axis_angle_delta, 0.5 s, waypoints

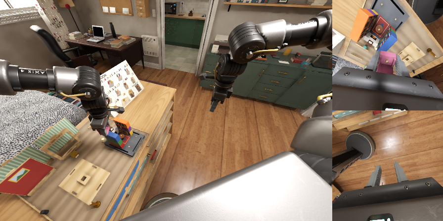R 420 -360 320, 0 0 -100, 76 -65 0, 37. L 518 163 226, 5 17 -98, -97 25 0, 41. Base. Head -18 48. Camera 125 -25 718, 63 -21 -74, -31 -95 0

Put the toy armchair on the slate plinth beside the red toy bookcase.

right position: 0.0 0.0 0.0
left position: -3.5 -7.5 -4.1; rotation: -0.01 0.01 -1.00 25.3; gripper: 3.1
base: 0.0 0.0 0.0
